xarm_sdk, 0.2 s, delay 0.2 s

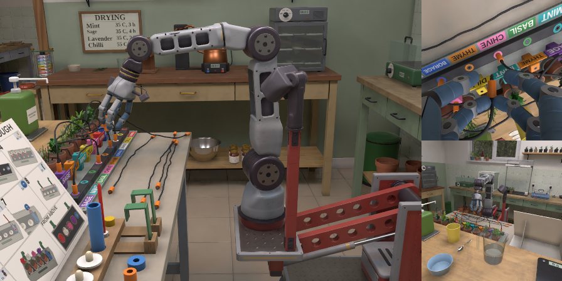R 791 101 954, 42 10 -90, 29 93 24, 30, tips 18 -23 146, 18 23 147, -18 9 144, -18 -9 144. Base. Camera 437 1382 1295, 3 -95 -30, -100 -2 -2
arm.set_servo_cartesian([791.1, 101.0, 953.9, 165.3, 20.9, 157.1])
arm.set_gripper_position(201)
arm.move_thumb(18.4, -22.6, 146.5)
arm.move_index(18.4, 23.1, 146.7)
arm.move_middle(-18.4, 8.7, 143.8)
arm.move_ring(-18.4, -9.1, 143.9)
base.move(0.0, 0.0, 0.0)

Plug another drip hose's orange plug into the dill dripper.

arm.set_servo_cartesian([863.9, 62.6, 929.0, 177.3, 38.6, 177.2])
arm.set_gripper_position(200)
arm.move_thumb(18.4, -22.4, 146.4)
arm.move_index(18.4, 23.2, 146.7)
arm.move_middle(-18.4, -4.6, 137.2)
arm.move_ring(-19.4, 3.9, 137.9)
base.move(-0.1, 0.2, 0.0)
